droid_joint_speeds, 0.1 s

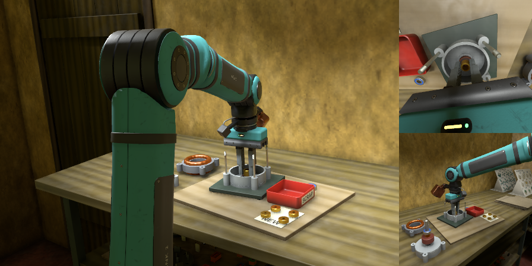R joints -12 9 100 0 71 11, 720 138 58, 0 0 -100, -1 100 0, 20. Camera -375 -445 509, 80 54 -26, 54 -84 -7

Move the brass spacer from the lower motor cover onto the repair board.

[0.21, 0.00, -0.10, 0.00, 0.11, -0.21, 1.00]
